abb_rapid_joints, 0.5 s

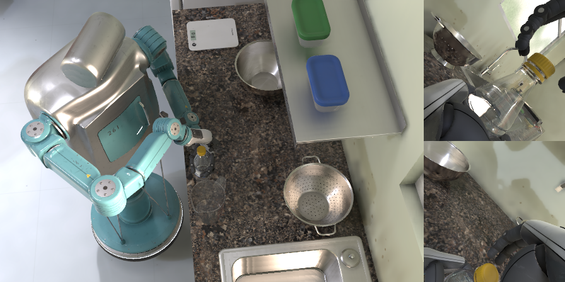R joints 97 7 -94 109 -119 63 -122, 364 119 1129, 0 0 -100, 61 79 0, 48, tips 15 15 124, 24 79 125, 6 78 125. L joints -19 23 -21 116 -46 4 149, 375 82 1023, 37 -93 1, -93 -37 4, 22, tips 18 -33 122, 22 -78 125, 5 -63 123. Torso joints 427. Camera 946 -515 2658, -32 38 -86, 77 63 -1
T_ROB_R: MoveAbsJ [96.6,7.3,-93.9,109.3,-118.6,63.2,-121.8], vmax, fine, tool0;
T_ROB_R: g_MoveTo 48.2;
T_ROB_R: Set_thumb [14.6,15.2,124.1];
T_ROB_R: Set_index [23.8,78.6,125.3];
T_ROB_R: Set_middle [6.2,78.3,125.2];
T_ROB_L: MoveAbsJ [-18.9,22.7,-20.9,115.6,-45.8,4.4,149.2], vmax, fine, tool0;
T_ROB_L: g_MoveTo 22.5;
T_ROB_L: Set_thumb [17.9,-33.1,121.8];
T_ROB_L: Set_index [21.7,-78.4,125.0];
T_ROB_L: Set_middle [5.0,-62.7,122.8];
Set_torso [426.5];

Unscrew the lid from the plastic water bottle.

T_ROB_R: MoveAbsJ [98.1,-1.9,-93.9,108.3,-123.5,86.2,-85.9], vmax, fine, tool0;
T_ROB_R: g_MoveTo 48.5;
T_ROB_R: Set_thumb [14.9,15.1,123.9];
T_ROB_R: Set_index [23.9,78.3,124.9];
T_ROB_R: Set_middle [6.2,78.2,125.2];
T_ROB_L: MoveAbsJ [-19.3,21.1,-19.8,114.2,-46.0,6.2,148.6], vmax, fine, tool0;
T_ROB_L: g_MoveTo 8.8;
T_ROB_L: Set_thumb [13.6,-47.0,117.9];
T_ROB_L: Set_index [20.7,-72.4,125.0];
T_ROB_L: Set_middle [4.8,-60.1,122.2];
